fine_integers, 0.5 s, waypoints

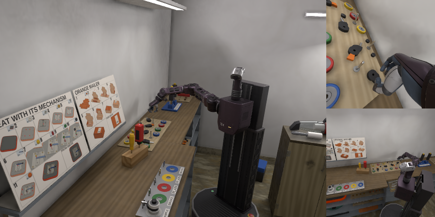R 205 -694 88, 0 0 -100, 94 -33 0, 10, tips 14 23 91, 15 55 92, 5 36 62, -8 34 55, -18 33 50. Base. Camera 1469 925 817, -61 -72 -32, -77 64 4
20472,-69429,8824,25615,18140,-23,1049,1443,2280,9072,1476,5540,9189,506,3638,6227,-839,3406,5531,-1804,3274,5041,0,0,0

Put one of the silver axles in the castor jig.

39141,-67647,9132,27773,14655,-59,1116,1446,2272,9073,1426,5583,9152,550,3642,6243,-843,3423,5528,-1749,3308,5044,-3,-1,2
